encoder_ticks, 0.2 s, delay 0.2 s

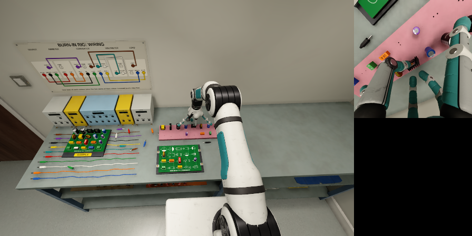R joints -3 62 70 0 48 3, 718 33 79, 0 0 -100, 100 0 0, 29, tips 0 -23 147, 110 -36 132, 13 18 147, -13 18 147, -111 -36 131. Torso joints 828. Base. Camera 22 184 921, 66 -3 -75, -4 -100 0
2017,2756,2845,2048,2589,2078,29,0,-23,147,110,-36,132,13,18,147,-13,18,147,-111,-36,131,828,0,0,2048

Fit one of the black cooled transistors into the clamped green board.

2016,2774,2834,2048,2583,2079,29,0,-23,146,113,-37,128,13,18,146,-13,19,146,-113,-36,129,828,0,0,2048
